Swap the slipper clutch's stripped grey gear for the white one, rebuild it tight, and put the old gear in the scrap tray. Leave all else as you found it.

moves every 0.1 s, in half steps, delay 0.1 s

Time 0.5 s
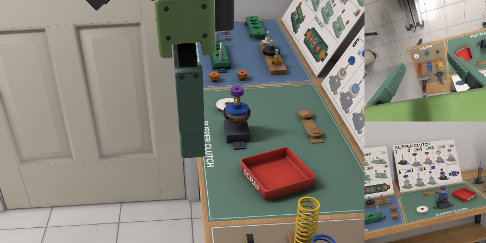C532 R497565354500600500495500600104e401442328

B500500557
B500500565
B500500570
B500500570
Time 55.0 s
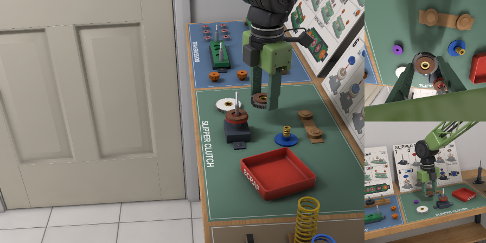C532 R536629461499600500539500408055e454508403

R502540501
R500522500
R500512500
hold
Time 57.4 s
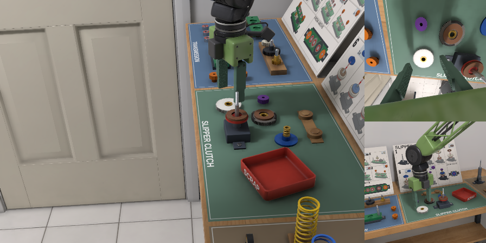C532 R519626474500600500539500408067e444503410

R499514502
R500508500
R500504500
hold
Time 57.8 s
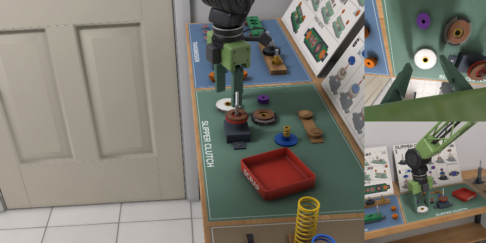C532 R518629475500600500539500408067e444504411

hold
hold
R500512500
R500524500
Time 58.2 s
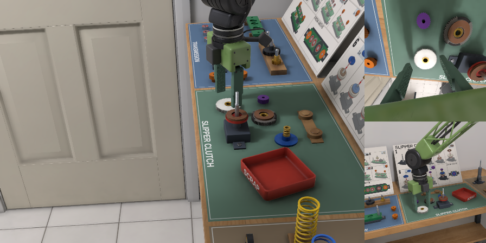C532 R518629475500600500539500408067e444504411

R502526501
R502516501
R500510500
R500508500
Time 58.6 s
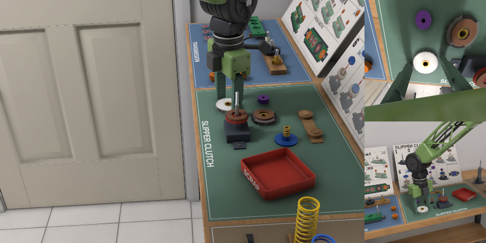C532 R518634475500600500539500408067e445506412

hold
hold
hold
R500500500500500500477
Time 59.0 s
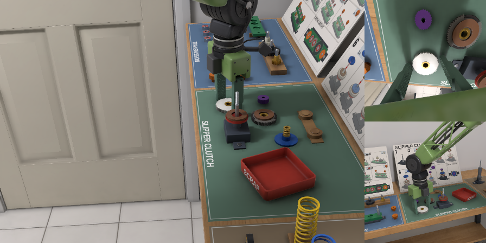C532 R518635475500600500539500408067e446507413

hold
hold
hold
hold
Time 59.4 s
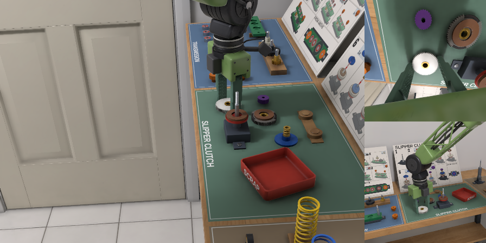C532 R518635475500600500539500408055e446507413

hold
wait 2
R500486500
R500470500
R499444497
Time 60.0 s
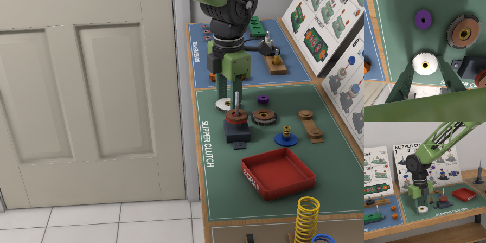C532 R518634475500600500539500408055e445506412

R502424492
R501412480
R502414468
R502424450
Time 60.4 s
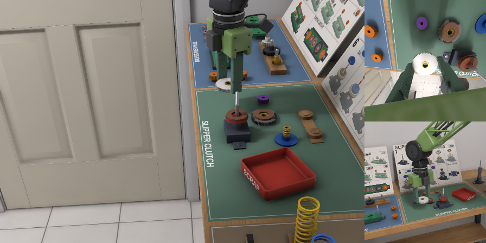C532 R519619473500600500539500408055e442498408

R503436435
R504460419
R504482413
R504500428
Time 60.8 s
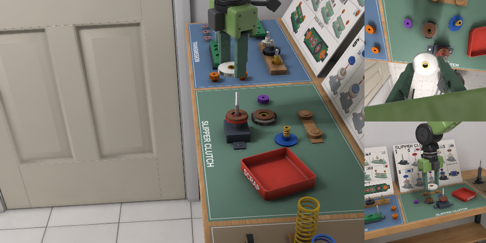C532 R519605459500600500539500408055e439487397

R502512450
R501516471
R501512485
R502506496
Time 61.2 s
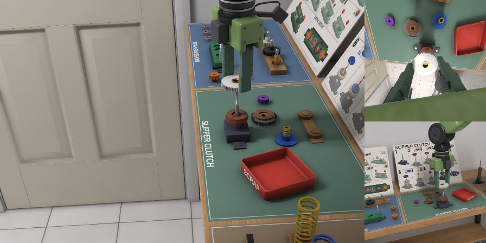C532 R520607447500600500539500408055e439483391

hold
hold
hold
R500520500
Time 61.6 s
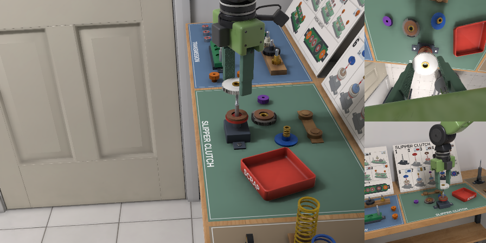C532 R520608447500600500539500408055e439484391

R500542500
R500554500
R500552500
R500542500
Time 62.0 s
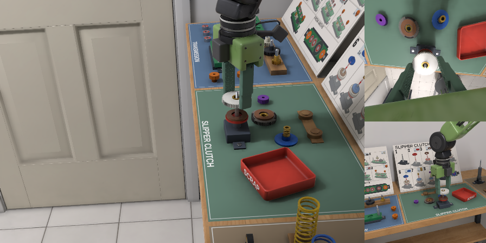C532 R520617447500600500539500408055e442487392

R499532502
R500518500
R500512500
hold
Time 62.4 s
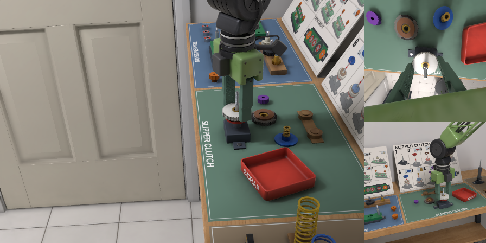C532 R520623447500600500539500408055e444490394

hold
R500502500
hold
R500502500500500500511
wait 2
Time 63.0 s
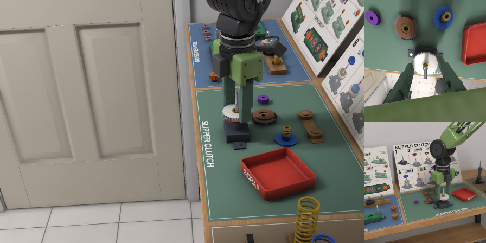C532 R520623447500600500539500408058e444490394

hold
hold
hold
R500476500
R500450500
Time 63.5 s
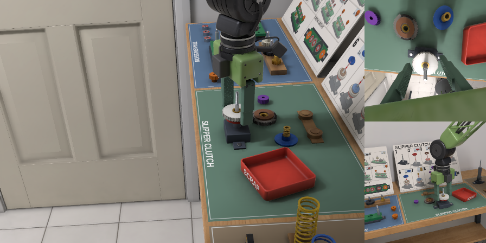C532 R520623447500600500539500408066e444490394

R498430499
R504432502500500500484
R513454511500502500500
R525488521
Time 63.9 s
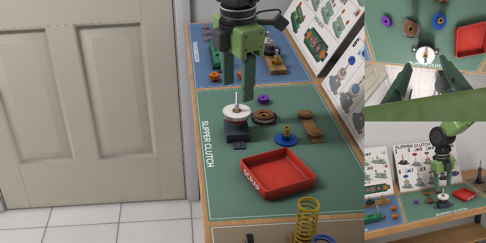C532 R521609447500600500539500408064e440485391

R541522535500502500500
R549546541500502500500
R550562544500502500500
R544566537500502500500
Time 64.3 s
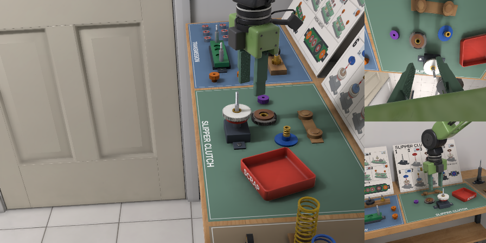C532 R529615455500600500537500407050e446493396

R532556526501502498500
R521546517501504498500
R509530509
R506522505
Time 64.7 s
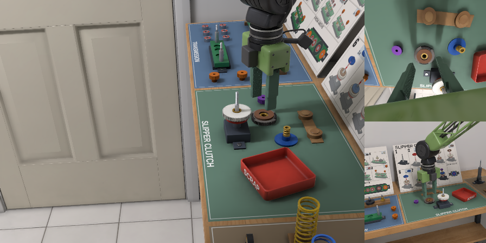C532 R536626460500600500535500406050e453505402

R502514501
R502512501
R500508500
R500504500
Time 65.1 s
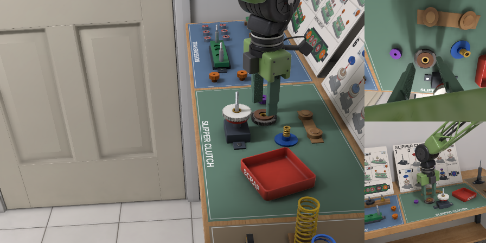C532 R536629461500600500535500406050e454508403

hold
hold
R500514500
R500526500
